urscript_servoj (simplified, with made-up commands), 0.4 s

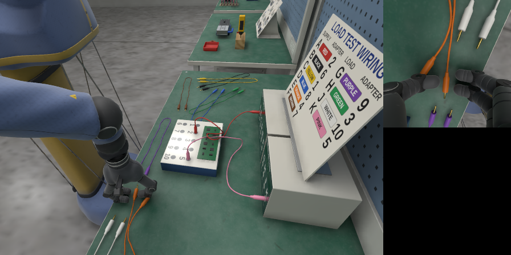R joints 81 83 -122 122 -52 -22 -61, 413 -530 805, 1 1 -100, -100 -5 -1, 25, tips 0 -24 158, 15 24 160, -15 23 160. Torso joints 843. Base. Camera 639 -906 1416, -5 76 -65, 100 2 -5
servoj([1.4058, 1.4424, -2.1380, 2.1236, -0.9161, -0.3821, -1.0620])
rq_move(212)
set_thumb([0.000, -0.024, 0.158])
set_index([0.015, 0.024, 0.160])
set_middle([-0.015, 0.023, 0.160])
set_torso([0.843])
set_base([0.000, 0.000, 0.0000])

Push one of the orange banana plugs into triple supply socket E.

servoj([1.4056, 1.4412, -2.1381, 2.1216, -0.9174, -0.3801, -1.0605])
rq_move(227)
set_thumb([0.000, -0.020, 0.159])
set_index([0.015, 0.019, 0.160])
set_middle([-0.015, 0.018, 0.160])
set_base([0.000, 0.000, 0.0001])
